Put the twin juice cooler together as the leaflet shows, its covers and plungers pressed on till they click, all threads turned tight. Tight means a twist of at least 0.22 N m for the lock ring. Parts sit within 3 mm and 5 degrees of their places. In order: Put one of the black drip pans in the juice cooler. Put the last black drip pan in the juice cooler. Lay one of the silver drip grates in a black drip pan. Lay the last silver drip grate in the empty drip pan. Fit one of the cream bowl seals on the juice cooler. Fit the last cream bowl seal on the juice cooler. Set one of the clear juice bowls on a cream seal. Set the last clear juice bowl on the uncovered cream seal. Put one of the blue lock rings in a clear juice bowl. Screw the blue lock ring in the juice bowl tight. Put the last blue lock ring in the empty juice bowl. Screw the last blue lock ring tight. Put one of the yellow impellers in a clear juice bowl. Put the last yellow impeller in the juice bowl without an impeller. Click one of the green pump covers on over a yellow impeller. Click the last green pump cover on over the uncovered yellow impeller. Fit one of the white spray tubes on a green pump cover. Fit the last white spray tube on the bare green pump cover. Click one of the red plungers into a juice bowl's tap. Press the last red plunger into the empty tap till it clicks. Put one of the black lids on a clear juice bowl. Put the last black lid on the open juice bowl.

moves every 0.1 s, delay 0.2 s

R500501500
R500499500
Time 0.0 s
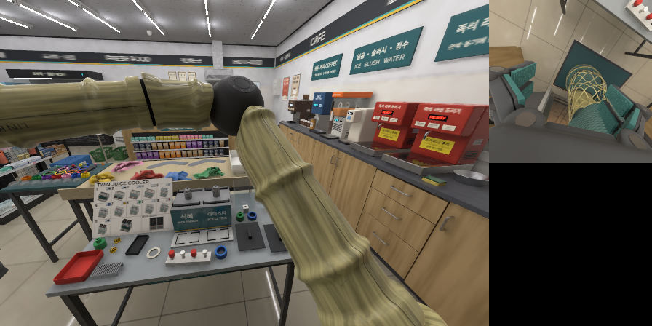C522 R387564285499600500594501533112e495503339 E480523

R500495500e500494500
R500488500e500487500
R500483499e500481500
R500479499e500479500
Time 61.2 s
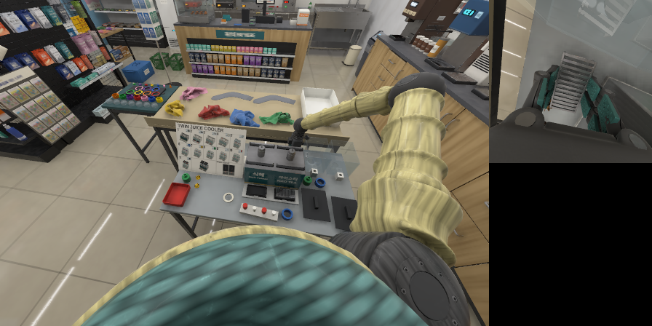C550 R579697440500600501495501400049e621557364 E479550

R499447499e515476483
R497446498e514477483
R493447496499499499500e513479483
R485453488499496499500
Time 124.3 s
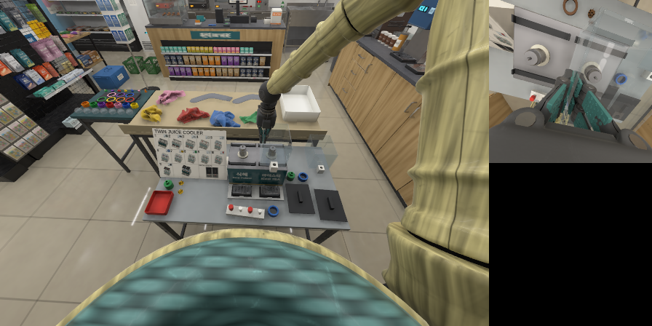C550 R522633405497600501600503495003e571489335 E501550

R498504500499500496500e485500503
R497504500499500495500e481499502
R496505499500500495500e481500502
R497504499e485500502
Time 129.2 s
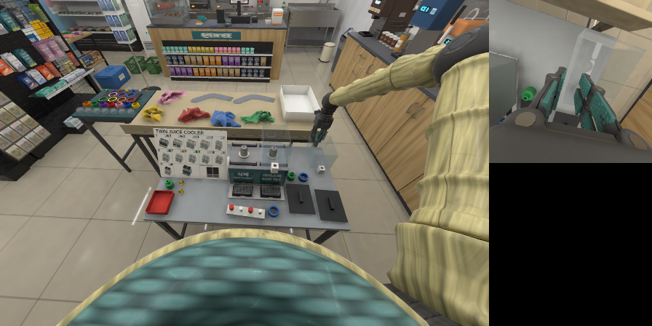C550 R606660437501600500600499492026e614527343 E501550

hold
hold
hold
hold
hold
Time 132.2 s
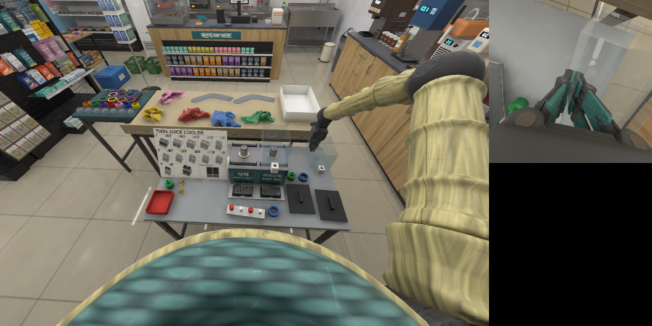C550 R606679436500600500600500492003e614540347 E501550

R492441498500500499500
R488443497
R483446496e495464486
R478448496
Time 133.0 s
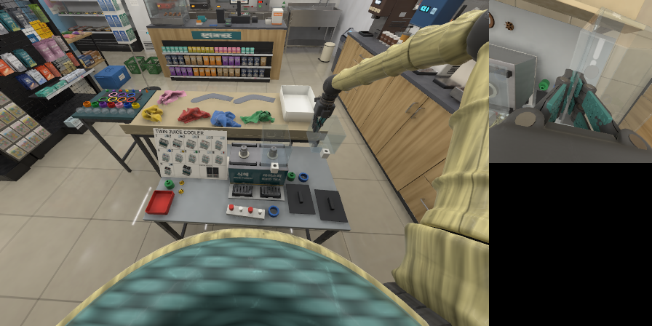C550 R596637434499600500600501491003e612511336 E501550

R474449494500499499500
R473451494
R468454493
R462458491e482476489
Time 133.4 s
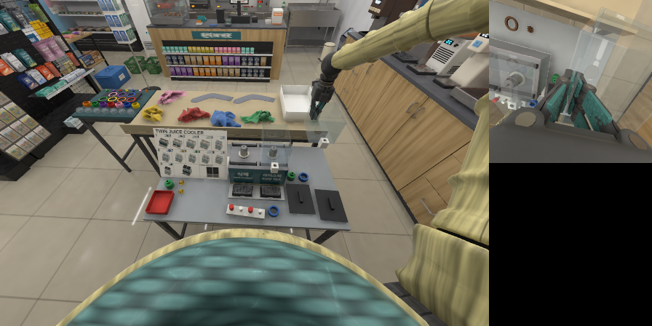C550 R586615432499600500600501492003e607498329 E501550

R456466490
R453474490
R449484489500499499500
R446491488e472487500
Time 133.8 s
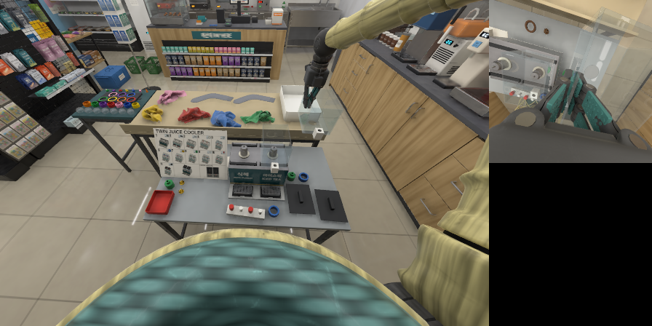C550 R570597428500600500600500492003e600487324 E501550

R446496487
R446498487
R447499487
R446499487e468494503
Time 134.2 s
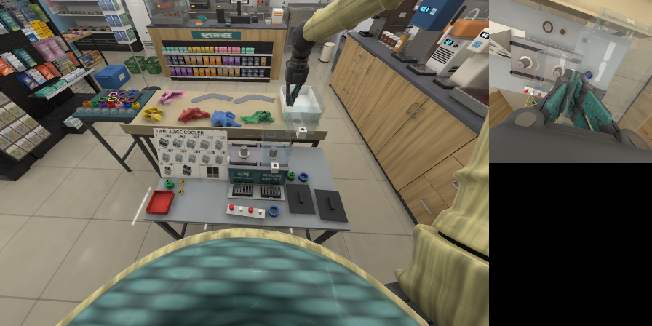C550 R547593423500600500600500492003e588481324 E501550

R446499488500499499500
R446500488
R447500487
R446499487
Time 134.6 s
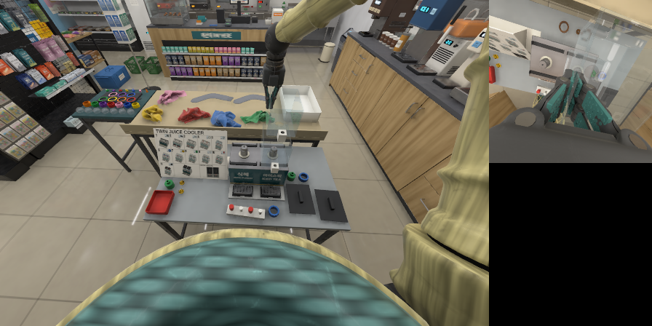C550 R521593417500600500600500493003e570478325 E501550

R446499487e466499502
R447501488
R451510488500499500500
R457521490
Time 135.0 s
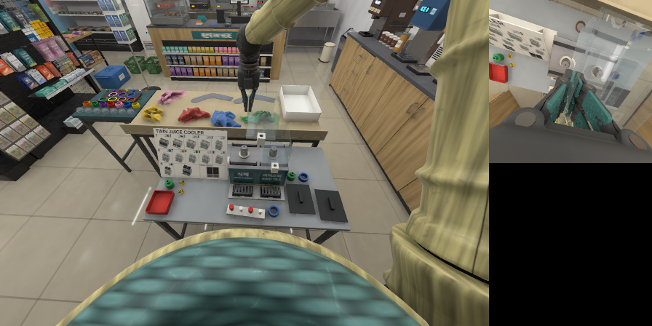C550 R500593412500600500600500493003e559477326 E501550

R472536493
R487546497e481519517
R497543499e488518516
R502531500e491514512
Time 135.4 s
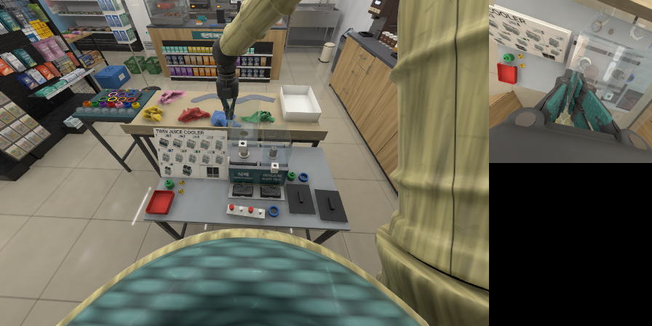C550 R482603408499600500600501494003e546481329 E501550

R502515499e494507506
R500504498e496502501
Re496500499
R501499500500500498500
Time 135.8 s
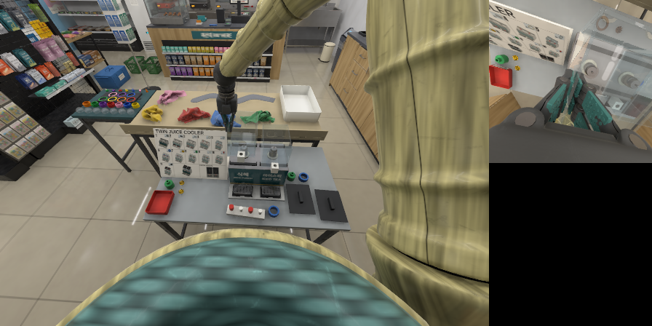C550 R481618408499600500600501494003e543487334 E501550

hold
hold
hold
hold
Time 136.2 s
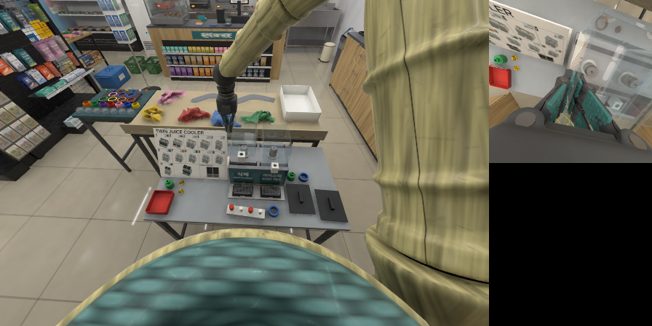C550 R481617408500600500600500494003e542487334 E501550

R500499499
R501499499
hold
hold
R500499499500500498500
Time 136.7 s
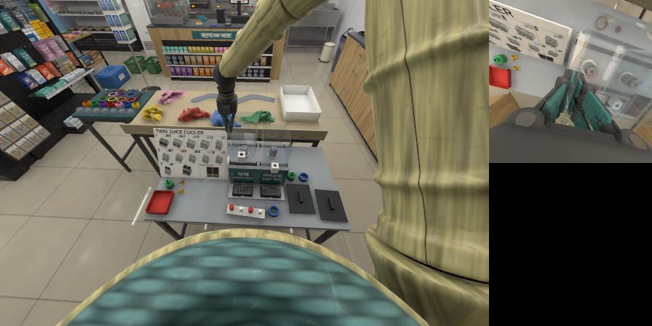C550 R481617408500600500600500494003e542487334 E501550

hold
hold
R501505498
R502511497500500498500
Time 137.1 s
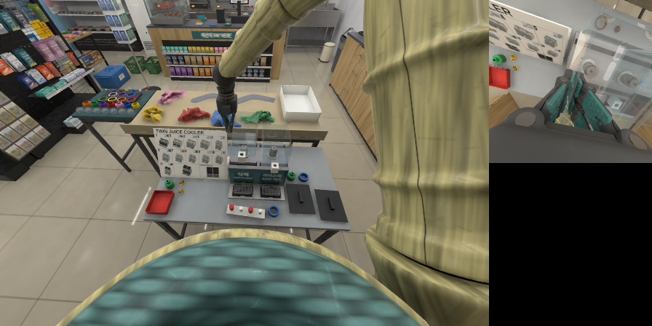C550 R481617408501600500600499494003e542487334 E501550

R502515498500500497500
R501514499
R500508499
hold
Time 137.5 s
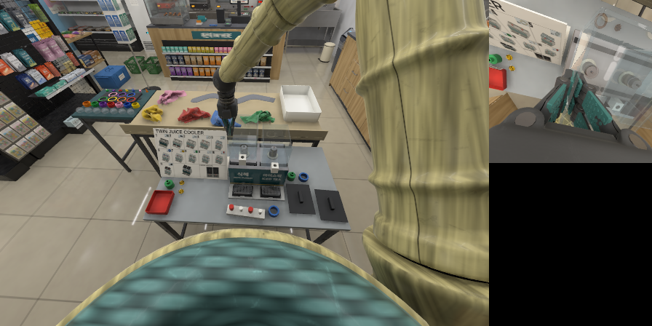C550 R482623407502600500600498494003e540488335 E501550

R501499500
hold
hold
hold
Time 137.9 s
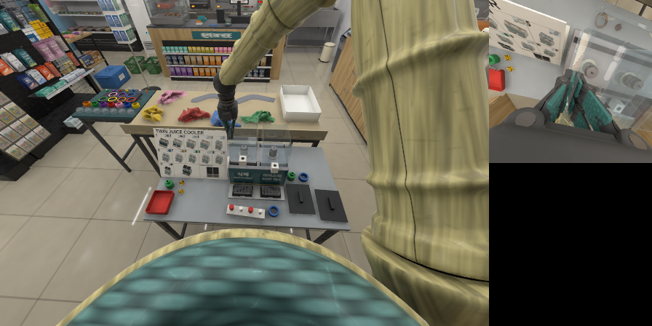C550 R482624407502600500600498494003e539489336 E501550

R500499499
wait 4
R499500499
R499504499
R500507499
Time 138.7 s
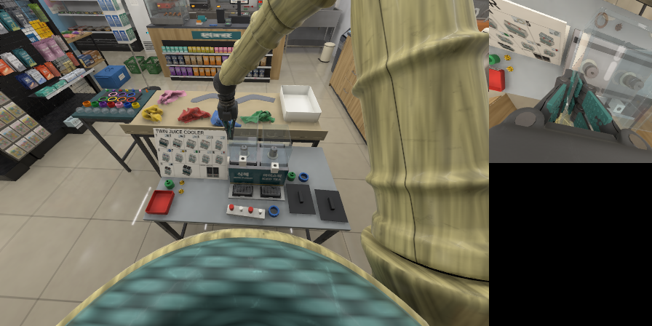C550 R482624407502600500600498494003e539489336 E501550

R502511500499499502500
R503513500500500504500
R503512499500500504500e515508509
R502509498e510506507
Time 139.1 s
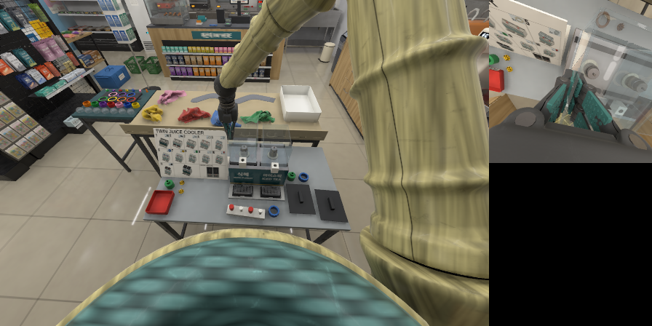C550 R482628407501600500600499494003e540491337 E501550

R502505499e503503503
R503502499e501500500
R502500499500500498500e495500499
R499501500500500496500e488500499
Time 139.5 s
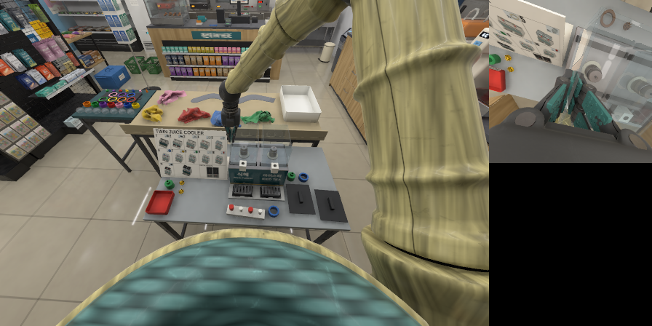C550 R483633407496600500600504495003e544494340 E501550

R497503500499500495500e485502499
R496504500499500495500
R497504499
R497504499500500498500
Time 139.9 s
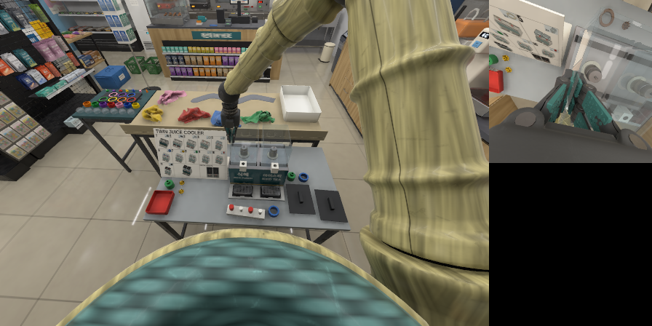C550 R483634407499600499600501494003e541495340 E501550

hold
hold
hold
R500501499500500500510
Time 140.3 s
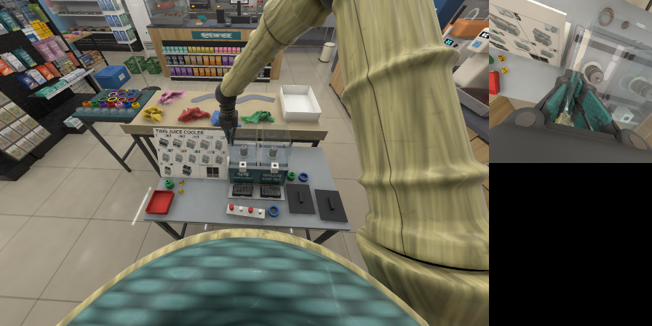C550 R482635407502600500600498494003e538496341 E501550

R500501499500500500508
hold
hold
R500495500
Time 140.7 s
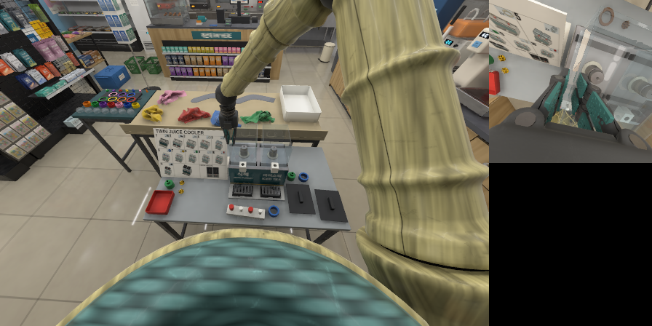C550 R482636407502600500600498494014e538496341 E501550

R500486500
R501472500
R502458499
R507459495500497500500
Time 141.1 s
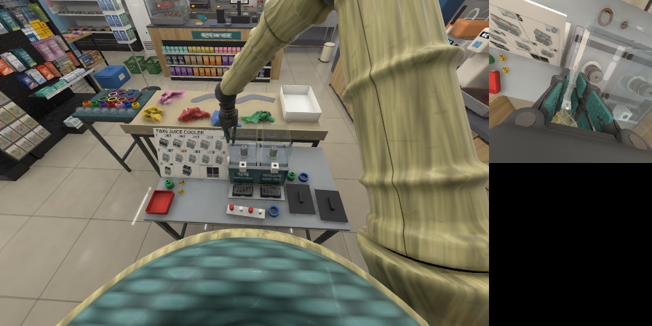C550 R482633407502600499600498494014e538494339 E501550

R517473490500490500500
R526487487500485500540
R531495485499483500540
R534499483499482500540e539493494
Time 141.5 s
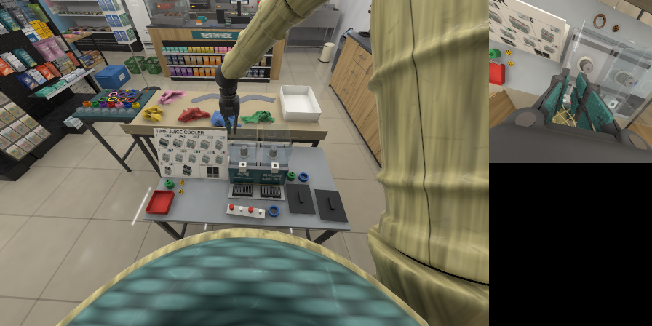C550 R486617405502600500600498501014e545485333 E501550

R534500482500481500535e541494494
R534499482500481500500
R534499482499482500500
R534500482499482500500
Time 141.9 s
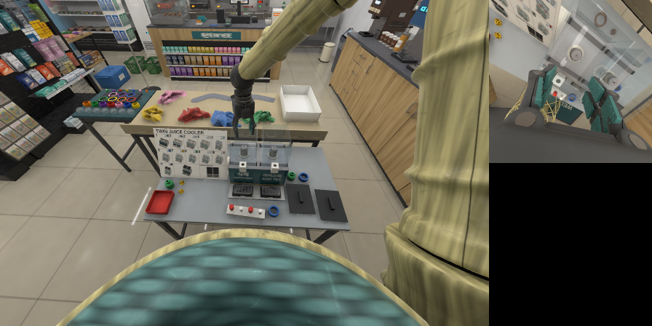C550 R500616398501600501596498528068e561481329 E501550

R534500482500482500500
R534499482500482500500e540499488
R534499482500481500500e542501487
R535500482499481500500e541503486
